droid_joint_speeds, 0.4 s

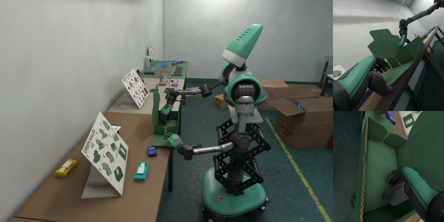R joints 49 24 -50 88 49 -73 -17, 531 -46 23, 1 -19 -98, 51 84 -16, 36, tips 15 22 124, 21 74 126, 4 72 125, -12 73 122, -28 75 109. L joints 2 16 24 89 101 -76 -85, 461 269 27, 43 -60 -67, -42 53 -74, 54, tips 15 -12 124, 21 -81 126, 4 -81 125, -12 -82 122, -28 -84 110. Torso joints 259. Base. Camera 319 1517 824, 13 -90 -41, -99 -14 0

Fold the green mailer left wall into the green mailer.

[0.00, 0.00, 0.00, 0.00, 0.00, 0.00, 0.00, 0.64, 0.000, 0.000, 0.000, -0.001, -0.003, 0.000, 0.000, 0.000, 0.000, 0.000, 0.000, 0.000, 0.000, 0.000, 0.000, 0.21, -0.06, 0.07, -0.14, 0.40, -0.19, 0.37, 0.44, 0.000, 0.000, 0.000, 0.000, 0.000, 0.000, 0.000, 0.000, 0.000, 0.000, 0.000, 0.000, 0.000, 0.000, 0.000, 0.000, 0.000, 0.000, 0.000]
